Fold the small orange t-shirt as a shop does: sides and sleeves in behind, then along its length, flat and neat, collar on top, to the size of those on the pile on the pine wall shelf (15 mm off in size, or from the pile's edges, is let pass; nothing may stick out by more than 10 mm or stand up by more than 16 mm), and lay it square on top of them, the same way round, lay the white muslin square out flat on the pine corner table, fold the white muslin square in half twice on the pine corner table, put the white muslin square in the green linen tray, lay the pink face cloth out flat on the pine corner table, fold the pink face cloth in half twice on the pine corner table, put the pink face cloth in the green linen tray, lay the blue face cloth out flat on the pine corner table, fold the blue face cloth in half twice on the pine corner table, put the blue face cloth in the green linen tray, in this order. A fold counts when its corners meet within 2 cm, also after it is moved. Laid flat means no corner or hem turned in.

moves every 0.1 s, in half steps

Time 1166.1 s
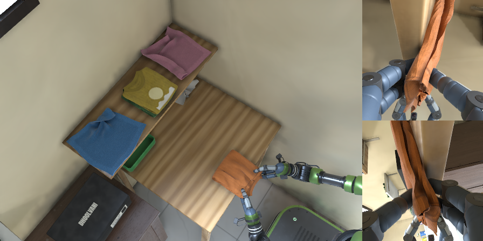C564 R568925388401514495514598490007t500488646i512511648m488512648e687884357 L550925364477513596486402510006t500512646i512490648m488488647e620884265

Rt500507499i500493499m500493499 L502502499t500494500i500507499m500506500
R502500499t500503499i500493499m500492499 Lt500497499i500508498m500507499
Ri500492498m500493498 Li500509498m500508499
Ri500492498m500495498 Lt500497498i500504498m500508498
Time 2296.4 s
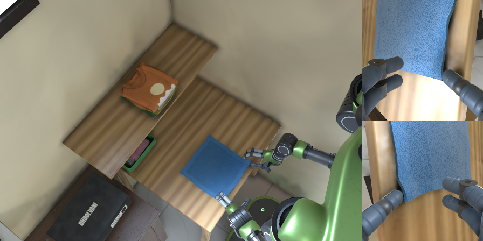C564 R560918400425564514445427540045t500468646i512531647m488530647e661839357 L527917354462564566556573461045t500532645i512470647m488469646e581841254

R520498489 L518500483496500495500
R517496488496500493500 L516496486496500493500
R515494489496500493500 L516494490495500491500
R511490488495500491500 L515490495495500491500
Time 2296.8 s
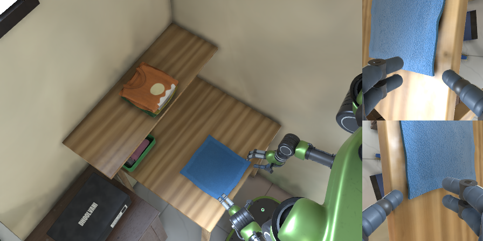C564 R563917399427567512443429541045t500468646i512531647m488530647e663838356 L530917351464567565558571459045t500532645i512470647m488469646e582840252

R509488489495500491500 L514488497495500491500
R506490492496500493500 L510490499496500493500
hold
hold
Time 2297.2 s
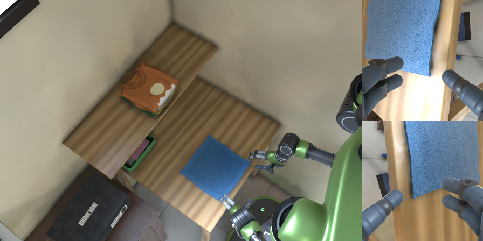C564 R565916397429570511440432543045t500468646i512531647m488530647e664838357 L532916351467570563561567457045t500532645i512470647m488469646e581839252

hold
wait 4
L498502501
hold
hold
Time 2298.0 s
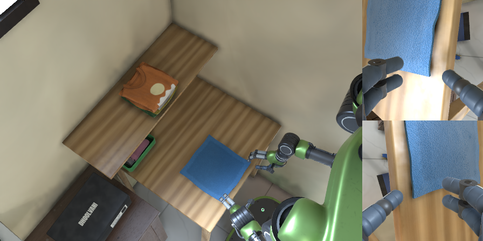C564 R565916397429570510440433543045t500468646i512531647m488530647e664838357 L532916351467570563561567457045t500532645i512470647m488469646e581840252

hold
R497506499497500497500t500497500i500504500m500504500 L499504503497500497500t500504500i500495500m500496500
R496510499494500494500t500488500i500512500m500512500 L500508506496500493500t500513500i500487500m500487500
R493514498492500490500t500486500i500514500m500515500 L501512508492500490500t500514500i500485500m500486500
R493516498492500488500t500488499 L501514508492500490500t500511500
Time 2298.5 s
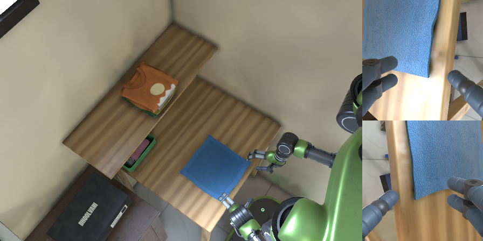C564 R564917397431572509438435544063t500459646i512539647m488539647e662839358 L532917351469572562562565456064t500541646i512460647m488460647e581841254

R495516498492500488500 L499514509492500488500m500494500
R493514498492500488500 L499514509492500488500i500498500
R495516498492500488500 L501514508492500488500
R495516498492500488500i500501500 L501514508492502488500
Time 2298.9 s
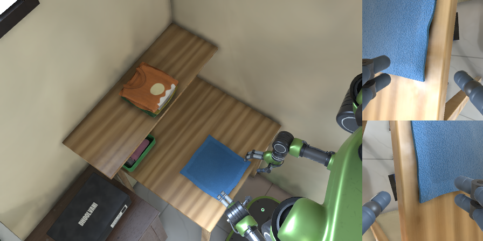C564 R563919396436577506434441547075t500453645i512545647m488545647e659841361 L532919353473577558566559453074t500546645i512455647m488455647e579843258

R495516498492500488500 L501516508492500488500
R493516498492500488500 L501516508492500488500
R493516498492500488500 L499514509492500490500
R495516498492500490500 L500514506492500490500
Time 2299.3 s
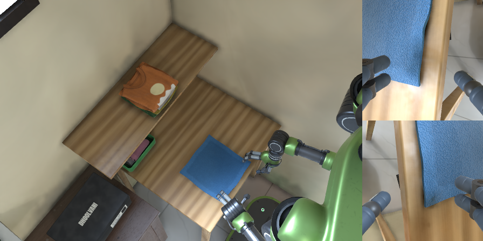C564 R562922396441581502430448550075t500453645i512545647m488545647e655844363 L532922354478581555570552451074t500546645i512455647m488455647e577845263

R495516498 L498516507495500491500
R496518499496500495500 L498518505
R494518502 L497520503497500497500
R495520504 L495520504
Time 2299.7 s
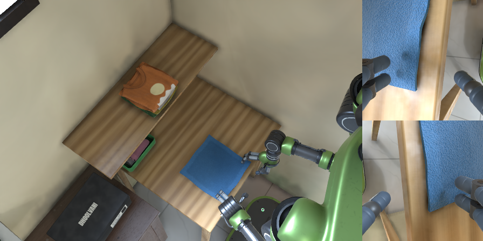C564 R562925396444583500429452551075t500453645i512545647m488545647e653845365 L531925355481583553572548450074t500546645i512455647m488455647e576846266

R495520504499500498500 L495520504497500499500
R497520503 L495518504
R496514501499500498500 L496514501499500498500
R498508501 L500508500
